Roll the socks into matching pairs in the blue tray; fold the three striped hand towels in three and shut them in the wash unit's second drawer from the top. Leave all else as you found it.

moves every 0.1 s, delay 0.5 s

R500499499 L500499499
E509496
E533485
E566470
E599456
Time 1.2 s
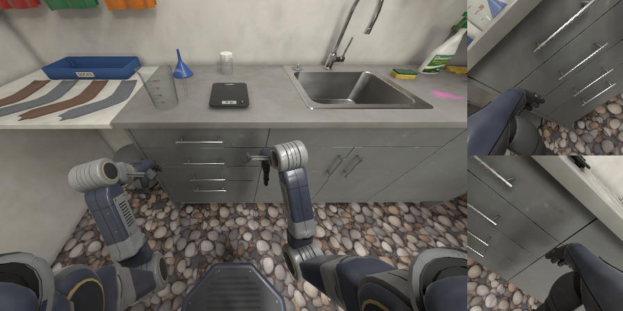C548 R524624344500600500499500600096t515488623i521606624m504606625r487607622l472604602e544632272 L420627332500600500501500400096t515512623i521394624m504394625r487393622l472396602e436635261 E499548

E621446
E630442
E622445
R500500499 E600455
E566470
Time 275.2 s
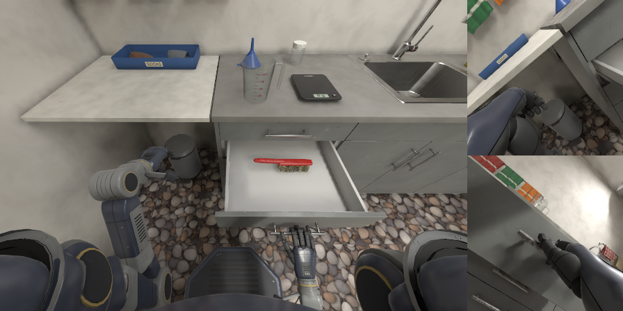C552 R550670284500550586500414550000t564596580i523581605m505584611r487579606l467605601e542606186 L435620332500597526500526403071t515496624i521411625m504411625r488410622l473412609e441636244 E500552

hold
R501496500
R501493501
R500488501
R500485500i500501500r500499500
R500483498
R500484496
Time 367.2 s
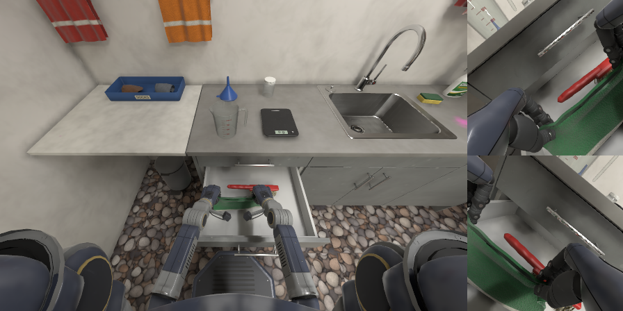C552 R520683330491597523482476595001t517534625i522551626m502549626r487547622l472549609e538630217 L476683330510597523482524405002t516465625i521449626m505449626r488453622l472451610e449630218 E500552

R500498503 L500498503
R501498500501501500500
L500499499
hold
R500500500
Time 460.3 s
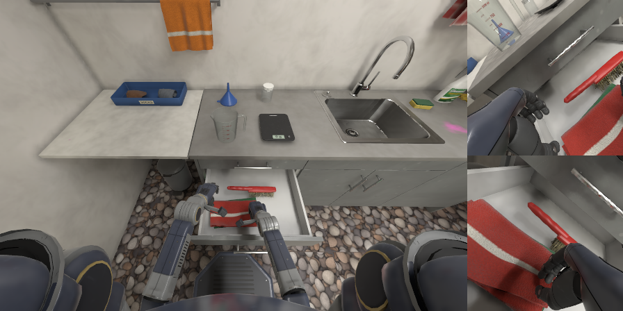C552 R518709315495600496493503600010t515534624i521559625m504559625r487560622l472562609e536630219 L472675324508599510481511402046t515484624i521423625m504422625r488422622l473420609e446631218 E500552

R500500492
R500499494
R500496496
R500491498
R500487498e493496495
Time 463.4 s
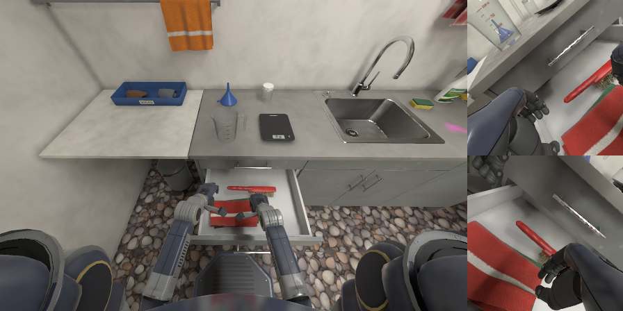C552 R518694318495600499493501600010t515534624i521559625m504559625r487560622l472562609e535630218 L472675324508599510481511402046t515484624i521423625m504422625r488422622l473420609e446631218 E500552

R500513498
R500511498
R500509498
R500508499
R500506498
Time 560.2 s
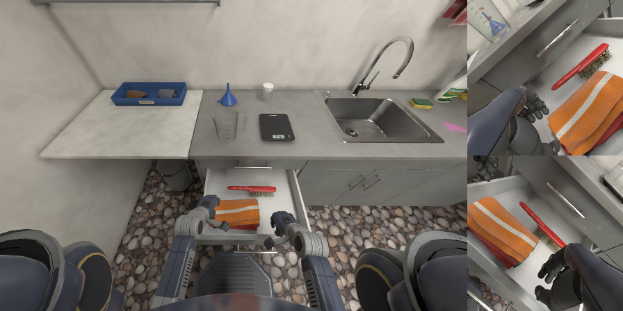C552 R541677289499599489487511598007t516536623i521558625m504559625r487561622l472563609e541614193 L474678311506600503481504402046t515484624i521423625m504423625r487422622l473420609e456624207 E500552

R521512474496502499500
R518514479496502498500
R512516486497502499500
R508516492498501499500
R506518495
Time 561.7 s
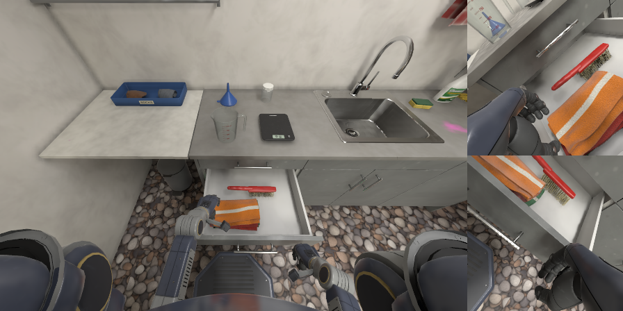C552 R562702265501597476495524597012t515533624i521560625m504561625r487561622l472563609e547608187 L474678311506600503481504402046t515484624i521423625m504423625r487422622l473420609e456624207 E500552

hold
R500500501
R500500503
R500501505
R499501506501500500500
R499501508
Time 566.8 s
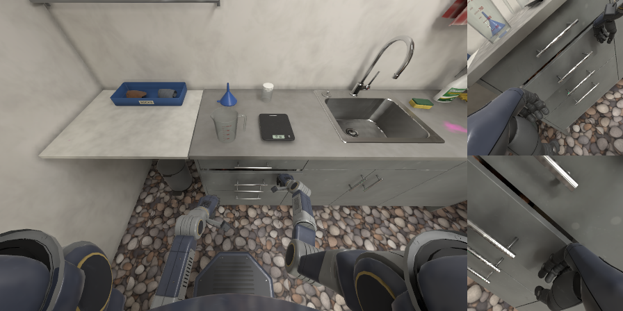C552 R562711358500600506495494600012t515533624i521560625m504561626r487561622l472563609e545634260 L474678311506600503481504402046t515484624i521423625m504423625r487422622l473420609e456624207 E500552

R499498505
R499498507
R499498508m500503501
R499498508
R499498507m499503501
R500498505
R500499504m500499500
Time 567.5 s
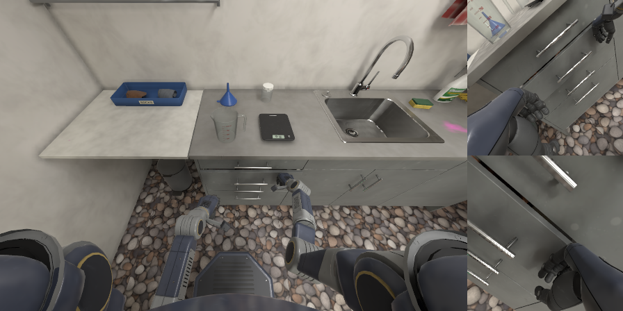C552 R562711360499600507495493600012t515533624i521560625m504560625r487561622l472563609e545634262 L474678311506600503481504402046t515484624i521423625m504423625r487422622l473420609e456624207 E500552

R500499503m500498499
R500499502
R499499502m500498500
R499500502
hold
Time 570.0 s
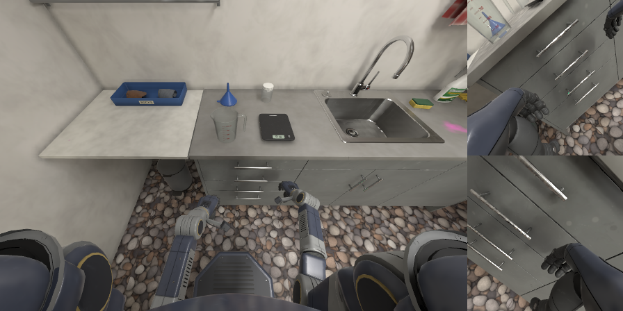C552 R561701339499600504493496600049t515514624i521579625m504579625r487580622l472582609e546636240 L474678311506600503481504402046t515484624i521423625m504423625r487422622l473420609e456624207 E500552

R494476476499499500500
R495481481
R496486486500499501500
R498493492
hold
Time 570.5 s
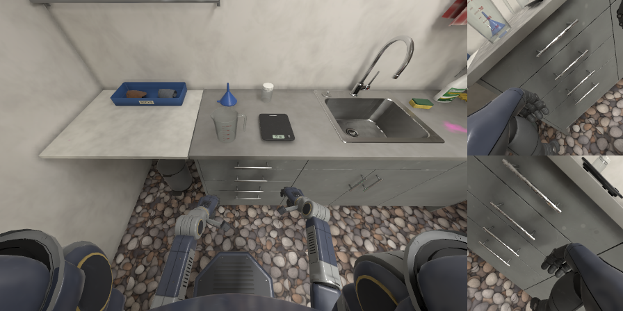C552 R558688324499600504491496599049t515514624i521579625m504579625r487580622l472582609e548632223 L474678311506600503481504402046t515484624i521423625m504423625r487422622l473420609e456624207 E500552

R500500500
hold
hold
hold
hold
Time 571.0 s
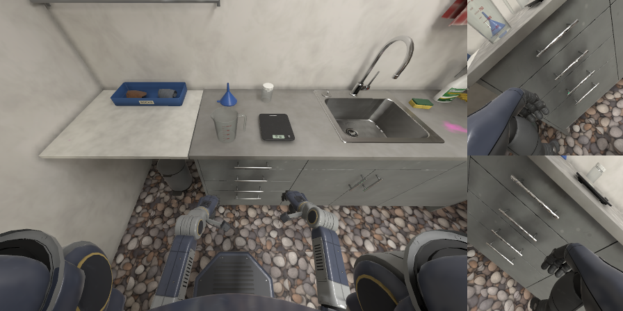C552 R556680317498600504489496599049t515514624i521579625m504579625r487580622l472582609e548629214 L474678311506600503481504402046t515484624i521423625m504423625r487422622l473420609e456624207 E500552

hold
hold
hold
hold
hold
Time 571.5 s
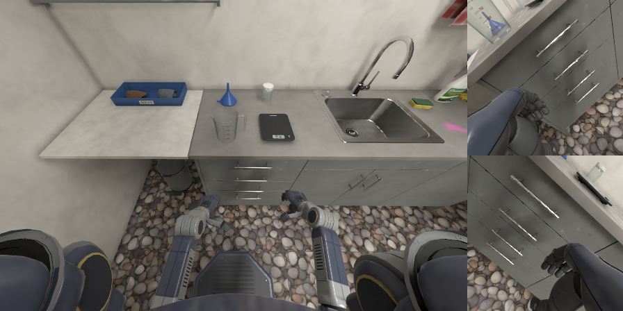C552 R556680317498600504489496599049t515514624i521579625m504579625r487580622l472582609e548629214 L474678311506600503481504402046t515484624i521423625m504423625r487422622l473420609e456624207 E500552

hold
hold
hold
hold
hold
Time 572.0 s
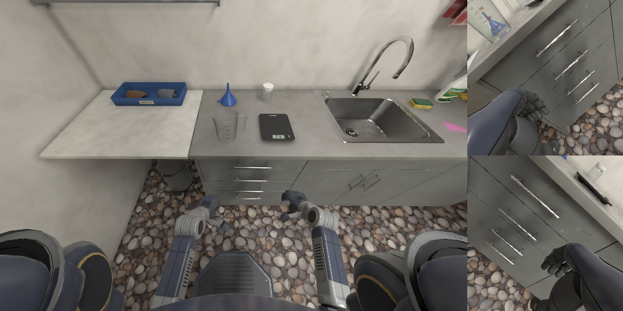C552 R556680317498600504489496599049t515514624i521579625m504579625r487580622l472582609e548629214 L474678311506600503481504402046t515484624i521423625m504423625r487422622l473420609e456624207 E500552

done
